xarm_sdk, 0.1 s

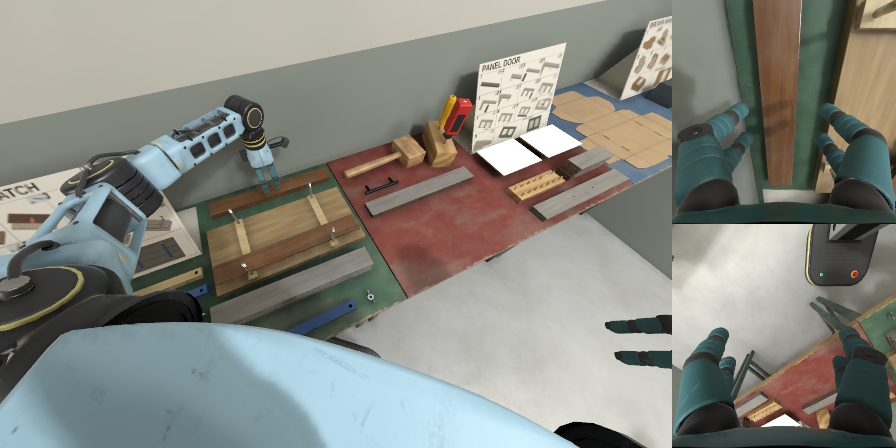R 245 -402 291, 0 0 -100, 0 100 0, 112, tips 19 -66 131, 19 66 131, -19 66 131, -19 -66 131. L 546 369 84, 0 0 -100, -76 -64 -1, 73, tips 19 45 131, 19 -45 131, -19 -45 131, -19 45 131. Base. Head 16 58. Camera 118 19 619, 51 15 -85, 27 -96 0
right.set_servo_cartesian([244.5, -401.9, 290.9, 179.8, 0.0, -180.0])
right.set_gripper_position(850)
right.move_thumb(18.6, -65.9, 131.1)
right.move_index(18.6, 65.7, 131.2)
right.move_middle(-18.6, 65.7, 131.2)
right.move_ring(-18.6, -65.7, 131.2)
left.set_servo_cartesian([545.7, 368.6, 83.7, -179.7, 0.0, -49.9])
left.set_gripper_position(559)
left.move_thumb(18.6, 44.9, 131.2)
left.move_index(18.6, -44.7, 131.0)
left.move_middle(-18.6, -44.5, 131.0)
left.move_ring(-18.6, 45.0, 130.9)
base.move(0.0, 0.0, 0.0)
head.move(15.9, 58.0)

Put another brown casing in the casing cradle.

right.set_servo_cartesian([244.8, -401.9, 290.9, 179.9, 0.0, -180.0])
left.set_servo_cartesian([545.7, 368.2, 54.1, -179.7, 0.0, -49.4])
left.set_gripper_position(571)
left.move_thumb(18.6, 45.6, 131.2)
left.move_index(18.6, -45.7, 130.9)
left.move_middle(-18.6, -45.5, 131.0)
left.move_ring(-18.6, 46.0, 130.8)
base.move(0.1, -0.1, 0.0)
